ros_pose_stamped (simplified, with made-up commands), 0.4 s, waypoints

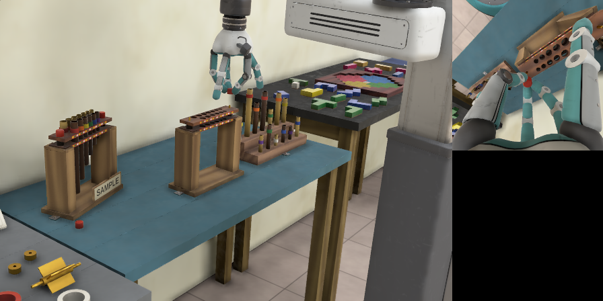R 520 23 850, 0 1 -100, 98 22 0, 12, tips 0 -14 146, 100 -33 140, 8 12 146, -8 11 146, -90 -29 145. Base. Camera -609 1001 1223, 71 -61 -34, -64 -77 5
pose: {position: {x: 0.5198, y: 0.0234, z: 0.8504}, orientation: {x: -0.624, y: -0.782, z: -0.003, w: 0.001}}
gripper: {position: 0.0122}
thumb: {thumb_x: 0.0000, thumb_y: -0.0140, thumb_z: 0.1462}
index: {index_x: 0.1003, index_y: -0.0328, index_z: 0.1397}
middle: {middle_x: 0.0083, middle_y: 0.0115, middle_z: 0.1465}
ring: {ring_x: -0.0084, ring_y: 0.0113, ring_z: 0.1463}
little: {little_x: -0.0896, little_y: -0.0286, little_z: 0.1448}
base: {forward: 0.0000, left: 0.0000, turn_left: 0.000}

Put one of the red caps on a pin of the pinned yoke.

pose: {position: {x: 0.5210, y: 0.0205, z: 0.8343}, orientation: {x: -0.624, y: -0.782, z: -0.001, w: -0.002}}
gripper: {position: 0.0000}
thumb: {thumb_x: 0.0000, thumb_y: -0.0036, thumb_z: 0.1407}
index: {index_x: 0.1002, index_y: -0.0327, index_z: 0.1401}
middle: {middle_x: 0.0031, middle_y: 0.0039, middle_z: 0.1418}
ring: {ring_x: -0.0028, ring_y: 0.0038, ring_z: 0.1417}
little: {little_x: -0.0897, little_y: -0.0286, little_z: 0.1447}
base: {forward: 0.0000, left: -0.0002, turn_left: 0.000}
